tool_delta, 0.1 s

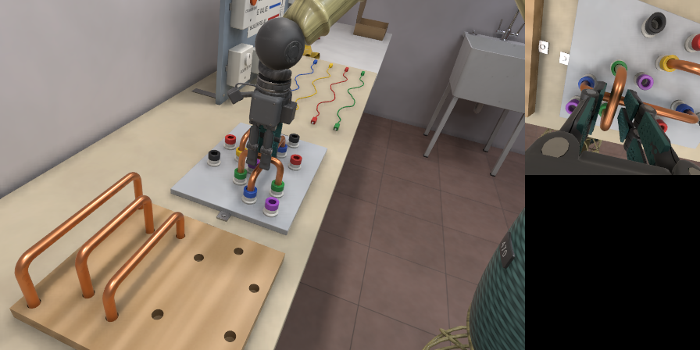R 48 397 635, -1 100 2, 37 -1 93, 30. Camera 479, 7 58 81, 99 -12 0

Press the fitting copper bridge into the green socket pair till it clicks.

R500500500500500500504
